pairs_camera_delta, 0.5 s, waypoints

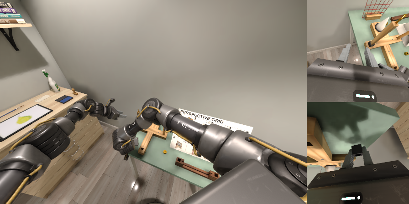R -161 283 766, -7 19 98, -99 7 -8, 26. L -234 97 788, 53 24 81, 67 46 -58, 43. Base. Head -23 39. Camera 1522, 0 -78 -63

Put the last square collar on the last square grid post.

R: position x=+45 y=-114 z=-80 rotation rx=+0.0 ry=+1.4 rz=+1.6 grip=-26 | L: position x=+0 y=+0 z=+0 | base forward=+0 left=+0 turn_left=+0.0
